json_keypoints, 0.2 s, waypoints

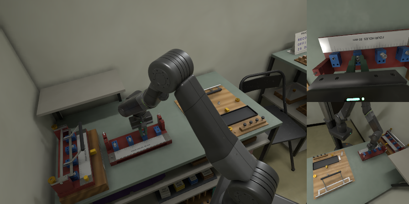R 592 -128 78, 0 0 -100, 59 81 0, 13. Base. Camera 107 386 851, 47 -62 -63, -84 -54 -10
{"arm": {"points": [592.7, -128.1, 198.1, 582.4, -141.1, 78.1, 602.0, -114.4, 78.1]}, "base": [0.0, 0.0, 0.000]}

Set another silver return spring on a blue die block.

{"arm": {"points": [591.9, -126.9, 197.3, 585.5, -134.5, 77.2, 597.4, -118.4, 77.3]}, "base": [0.1, 0.2, 0.000]}
